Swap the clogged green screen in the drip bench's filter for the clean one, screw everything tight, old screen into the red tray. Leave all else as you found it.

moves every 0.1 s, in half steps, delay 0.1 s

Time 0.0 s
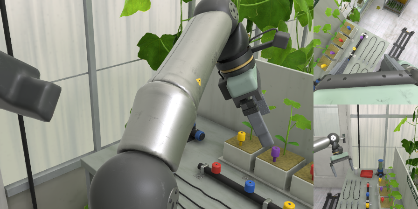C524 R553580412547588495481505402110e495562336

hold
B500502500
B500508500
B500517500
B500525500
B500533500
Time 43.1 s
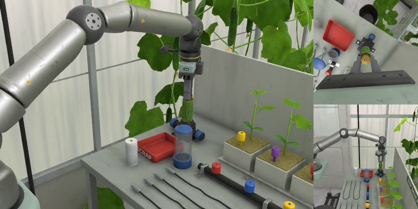C524 R526621544500600500514500599027e455548489

R500500500500392500500
R500500500500392500500
R500500500500390500500
R500500500500390500500
R500500500500392500500
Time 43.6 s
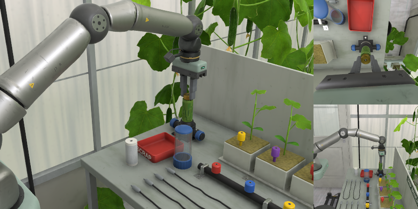C524 R526621544500600500422500562027e458547485

R500500500500392500500e508500491
R500500500500390500500
R500498500500390500500
R500500500500392500500
R500500500500392500500
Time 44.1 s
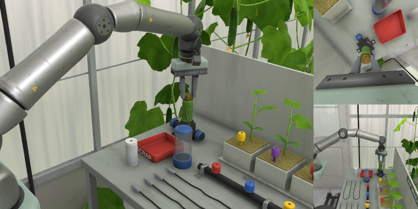C524 R526621544500600500411500455027e462546481

R500500500500392500500
R500500500500390500500
R500498500500390500500
R500498500500394500500
R500498500500410500500
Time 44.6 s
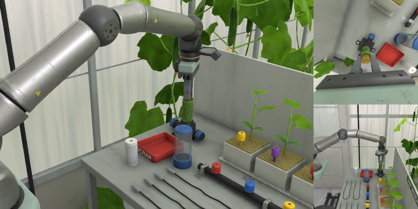C524 R526621544500600500483500402027e465546478

R500500500500430500511
R500500500500462500500
R500500500500488500500
hold
hold
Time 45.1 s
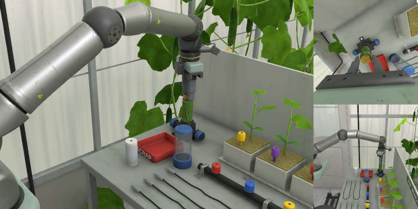C524 R526621544500600500535500406038e467547476

R500500500500528500500
R500500500500558500500
R500500500500584500500
R500500500500600500500
R500500500500608500500
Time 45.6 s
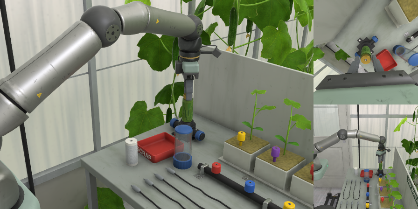C524 R526621544500600500496500400038e466547477

R500500500500610500500
R500500500500610500500
R500500500500610500500e482500519
R500500500500610500500
R500500500500608500500
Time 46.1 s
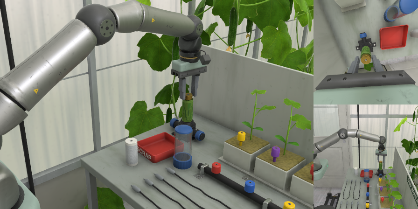C524 R526621544500600500412500452038e462546481

R500500497500608500500
R499500499500610500500
R500500500500610500500
R500500500500610500500
R500500500501610501500
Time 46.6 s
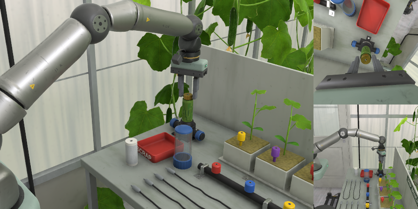C524 R526621544500600500420500560038e458547486

R499500501501608501500
R500502500500610500500
R500500500500610500500
R500500500500610500500
R501500499500610500500
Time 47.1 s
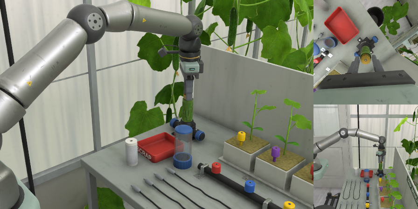C524 R525621544500600500501500600038e455548488

R500500500500608500500
R500500500500608500500e486510517
R500500500501610501500
R500500500500610500500
R500500500500610500500
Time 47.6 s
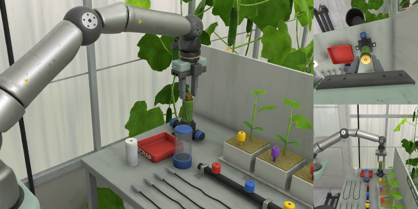C524 R526621544500600501592500540038e451550493

R500500503500606500500
R500500500500592500500
R501500499500570500500
R500500500500538500500
R500500500500512500500
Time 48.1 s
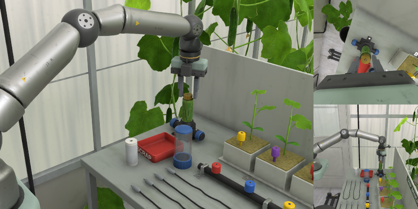C524 R526621544500600500593500463038e450552495

R500500500
R500500500500500500462
hold
hold
hold
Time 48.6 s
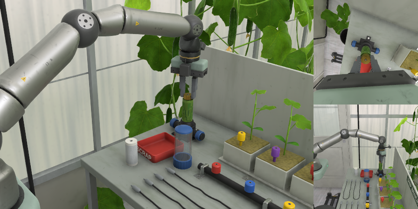C524 R526621544500600500591500458027e450552495

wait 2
R500500500500474500500
R500500500500444500500
R500500500500422500500
R500500500500406500500e506494494
R500500500500400500500
